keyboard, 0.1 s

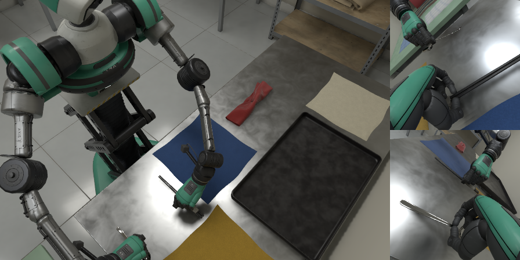R -187 1018 237, 13 98 12, 67 -17 73, 0, tips 18 37 106, 19 52 108, 6 44 64, -10 42 58, -21 41 52. L -36 1032 404, -1 100 -1, 70 2 71, 2, tips 18 -34 106, 19 -57 108, 6 -45 65, -10 -42 58, -22 -41 52. Base. Camera 1042, 0 82 57, 100 0 0

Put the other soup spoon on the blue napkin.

R> r4 L> r4 x2
